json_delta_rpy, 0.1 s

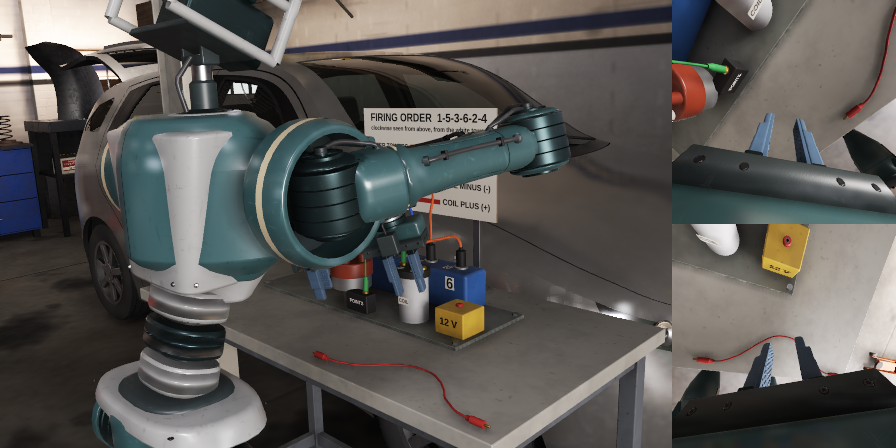R 371 -63 966, 22 -16 -96, 44 -86 24, 31. L 349 148 923, 30 5 -95, -84 -46 -28, 28. Base. Camera -452 -814 1330, 64 73 -22, 74 -67 -5

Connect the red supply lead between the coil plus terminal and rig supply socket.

{"right": {"position": {"x": -10.7, "y": -22.0, "z": -5.8}, "rotation": {"roll": -2.8, "pitch": 4.5, "yaw": 3.2}}, "left": {"position": {"x": -9.2, "y": -7.7, "z": -1.9}, "rotation": {"roll": 4.8, "pitch": 2.2, "yaw": -3.5}}}
